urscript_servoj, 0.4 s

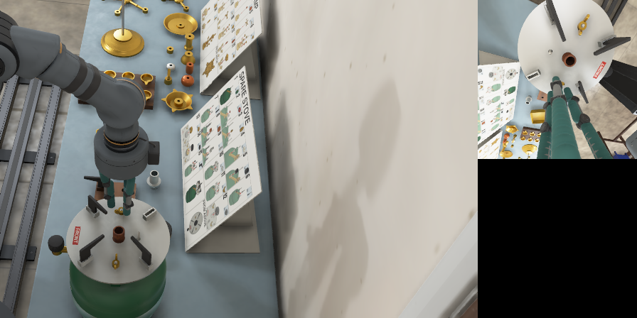R joints 15 -24 13 119 -14 56 20, 505 7 296, 1 1 -100, -45 -89 -1, 27. Torso joints 829. Camera 568 -783 1391, 13 64 -76, 99 -3 15
servoj([0.2704, -0.4262, 0.2203, 2.0735, -0.2488, 0.9785, 0.3534])
rq_move(201)
set_torso([0.829])

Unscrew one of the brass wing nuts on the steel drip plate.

servoj([0.1296, -0.2194, 0.1989, 2.1051, -0.2503, 0.9674, 1.2242])
